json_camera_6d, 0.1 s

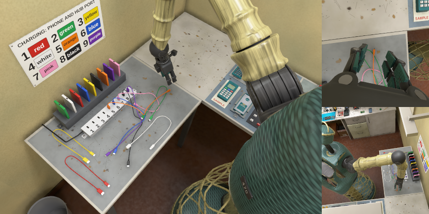R 41 -158 1275, 21 44 87, 46 74 -49, 52. Camera 1117, 7 -53 -84
{"arm": {"position": [0.041, -0.158, 1.275], "rotation": [0.863, -0.503, 0.044, 0.458, 0.744, -0.486], "gripper": 0.052}}

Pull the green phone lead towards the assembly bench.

{"arm": {"position": [0.032, -0.165, 1.315], "rotation": [0.920, -0.385, -0.069, 0.304, 0.815, -0.493], "gripper": 0.052}}
